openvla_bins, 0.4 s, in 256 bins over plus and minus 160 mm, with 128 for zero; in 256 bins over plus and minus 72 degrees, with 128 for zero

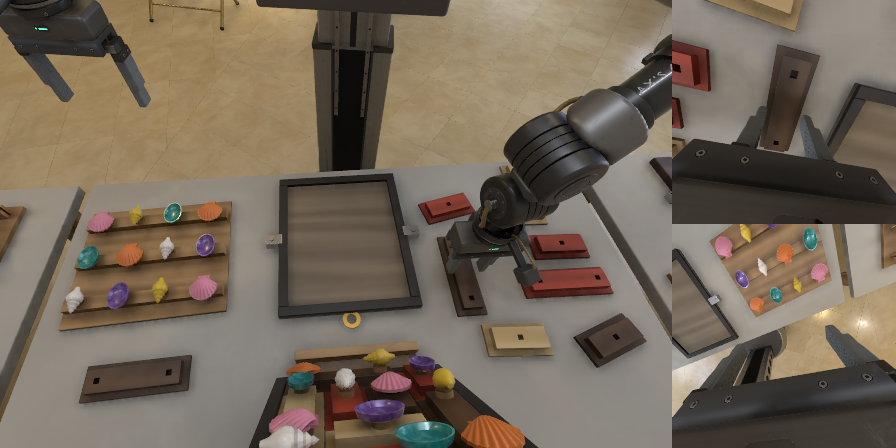R -345 -192 504, -1 54 84, -100 -8 4, 110. L 243 76 634, -1 54 84, -100 5 -5, 47. Camera 1393, 1 -54 -84

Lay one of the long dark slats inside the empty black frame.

128 128 128 128 128 128 255 128 129 130 128 128 128 110
